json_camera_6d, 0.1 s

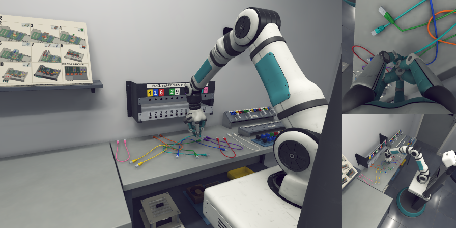R 140 114 949, 13 95 28, 1 -28 96, 7, tips 0 -3 141, -14 5 114, 6 11 139, -9 16 142, 21 7 89. Base. Camera 1308, 2 -96 -27
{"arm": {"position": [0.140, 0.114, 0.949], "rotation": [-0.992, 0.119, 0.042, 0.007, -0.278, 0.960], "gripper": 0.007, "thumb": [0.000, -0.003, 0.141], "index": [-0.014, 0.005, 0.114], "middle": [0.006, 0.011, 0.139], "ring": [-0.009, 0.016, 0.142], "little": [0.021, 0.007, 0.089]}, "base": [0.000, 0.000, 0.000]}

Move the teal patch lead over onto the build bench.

{"arm": {"position": [0.120, 0.087, 0.940], "rotation": [-0.997, 0.075, 0.020, -0.004, -0.316, 0.949], "gripper": 0.000, "thumb": [0.000, 0.013, 0.129], "index": [-0.019, 0.007, 0.107], "middle": [0.001, 0.000, 0.131], "ring": [-0.005, 0.002, 0.134], "little": [0.020, 0.007, 0.093]}, "base": [0.000, 0.000, 0.000]}
